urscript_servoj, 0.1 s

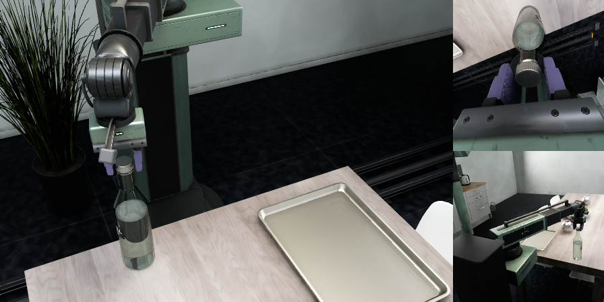R joints 25 104 104 0 -90 167, 599 -260 284, 1 1 -100, -22 -97 -1, 42. Torso joints 746. Camera 1330 -391 867, -71 34 -61, 43 90 1
servoj([0.4446, 0.104, 0.104, 0.0077, -1.5682, 2.9230])
rq_move(140)
set_torso([0.746])

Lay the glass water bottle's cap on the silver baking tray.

servoj([0.4460, 0.103, 0.103, 0.0075, -1.5682, 2.9217])
rq_move(178)
